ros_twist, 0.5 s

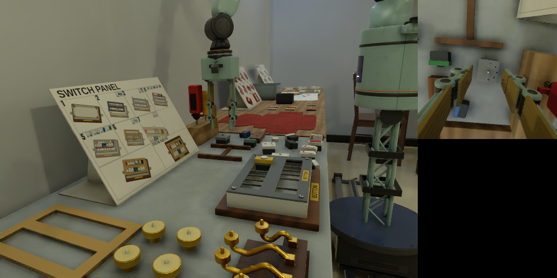R 635 536 83, -1 1 -100, 100 -5 -1, 57. Base. Camera 284 1505 304, 38 -89 -26, -92 -38 -5

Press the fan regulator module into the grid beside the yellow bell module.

twist: {linear: {x: 0.004, y: -0.003, z: -0.025}, angular: {x: 0.00, y: 0.00, z: 0.00}}
gripper: {position: 0.057}
cmd_vel: {linear: {x: 0.000, y: 0.000}, angular: {z: 0.000}}
